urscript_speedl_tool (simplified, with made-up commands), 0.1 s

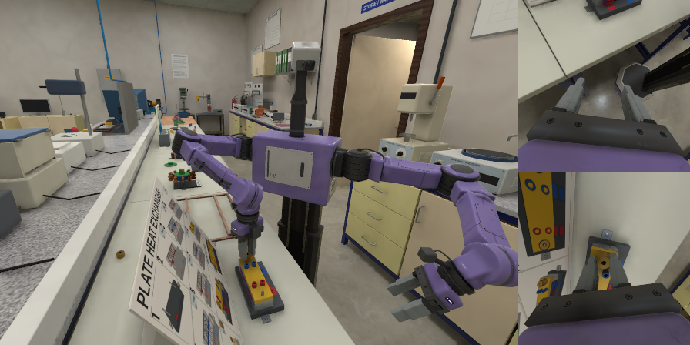R -27 492 627, 0 100 0, 74 0 67, 24. L 343 473 432, -63 74 23, 35 1 94, 67. Base. Camera 1505, 1 33 94, 100 -2 0

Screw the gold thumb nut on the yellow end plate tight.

right: speedl(in_tool([0.000, 0.000, 0.000, 0.00, 0.00, 0.00]), a=5)
right: rq_move(204)
left: speedl(in_tool([0.000, 0.000, 0.000, 0.00, 0.00, 0.00]), a=5)
left: rq_move(73)
set_base([0.000, 0.000, 0.00])
